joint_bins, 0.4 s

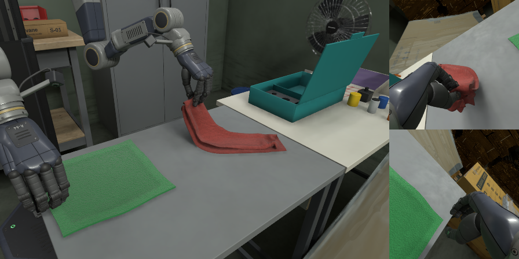R joints -3 37 -6 65 2 -66 3, 642 -126 913, -1 0 -100, 99 12 -1, 30, tips 15 24 124, 21 69 125, 4 69 125, -12 70 122, -28 72 109. L joints 8 23 11 91 2 -77 -10, 547 313 936, 0 0 -100, -99 -15 0, 0, tips 15 -38 124, 22 -53 126, 4 -51 126, -13 -47 122, -27 -49 109. Torso joints 669. Base. Camera 1084 -205 1262, -62 61 -49, 68 73 3

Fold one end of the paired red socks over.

128 128 128 128 128 128 128 78 128 128 128 128 128 128 128 128 128 128 128 128 128 128 128 80 110 110 151 64 112 239 0 128 128 128 128 128 128 128 128 128 128 128 128 128 128 128 128 128 128 128
